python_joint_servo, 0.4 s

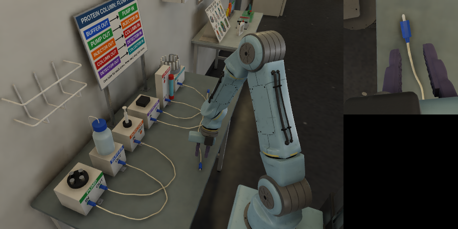R joints 49 29 10 133 -147 -41 24, 339 -165 53, 0 39 -92, 96 27 11, 27. Torso joints 527. Base. Camera 192 491 821, 31 -70 -64, -92 -39 -2
arm.servo_j([0.850, 0.512, 0.172, 2.314, -2.569, -0.721, 0.419])
arm.gripper.move(0.027)
torso.move(0.527)
base.move(0.000, 0.000, 0.000)

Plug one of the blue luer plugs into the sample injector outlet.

arm.servo_j([0.803, 0.579, 0.152, 2.358, -2.498, -0.594, 0.312])
